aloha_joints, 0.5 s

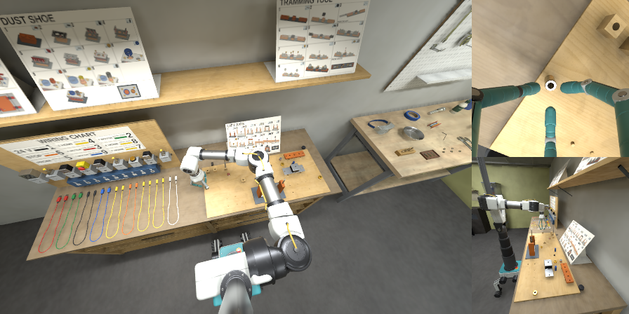R joints 87 5 -98 75 -94 87 -24, 501 105 84, 0 -10 -99, 8 -99 10, 32, tips 0 -22 199, 19 11 199, -20 12 200. Torso joints 434. Base. Camera 51 -17 1085, 53 -11 -84, -21 -98 0
[1.510, 0.092, -1.704, 1.306, -1.643, 1.512, -0.424, 0.18, 0.000, -0.022, 0.199, 0.019, 0.011, 0.199, -0.020, 0.012, 0.200, 0.434, 0.000, 0.000, 0.000]

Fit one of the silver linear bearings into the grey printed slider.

[1.454, 0.088, -1.738, 1.278, -1.685, 1.458, -0.434, 0.18, 0.000, -0.022, 0.199, 0.019, 0.011, 0.199, -0.019, 0.011, 0.200, 0.434, 0.000, 0.000, 0.000]
